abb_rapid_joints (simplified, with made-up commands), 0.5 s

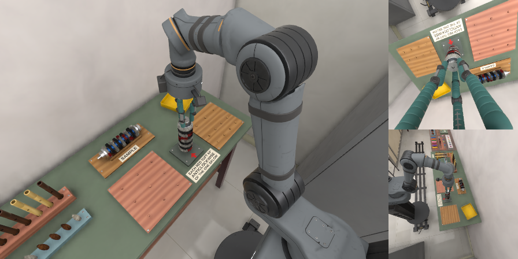R joints 5 6 15 95 -24 83 -58, 548 -81 205, 0 -1 -100, -39 92 0, 30. Torso joints 761. Base. Camera 252 240 726, 37 -47 -80, -77 -64 2
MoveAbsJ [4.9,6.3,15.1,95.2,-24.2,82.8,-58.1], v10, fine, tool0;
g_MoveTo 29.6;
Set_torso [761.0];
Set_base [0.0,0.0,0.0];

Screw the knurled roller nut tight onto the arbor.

MoveAbsJ [-3.6,18.6,15.7,94.4,-24.1,82.5,-0.7], v100, fine, tool0;
g_MoveTo 23.9;
Set_base [0.0,-0.1,0.0];
